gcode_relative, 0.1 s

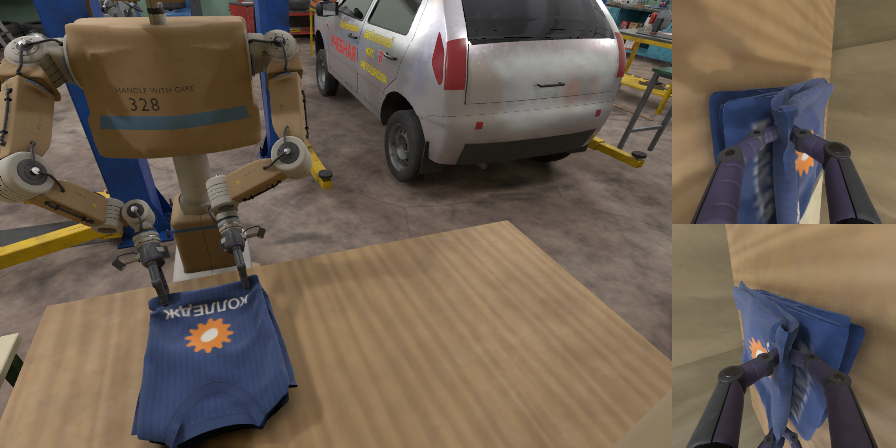R 390 -81 882, 80 21 -57, -58 -3 -82, 2, tips 0 -8 146, 0 11 145. L 382 110 883, 81 12 -57, 57 4 82, 2, tips 0 8 146, 0 -10 145. Base. Camera 1093 139 1574, -78 23 -59, 27 96 2

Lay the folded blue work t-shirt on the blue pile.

T1 G91 G1 X-0.5 Y0.4 Z-1.9 A0.1 B-0.4 C-0.1 S0.0
T2 G91 G1 X-1.7 Y-0.1 Z-1.7 A0.0 B0.0 C0.0 S0.0
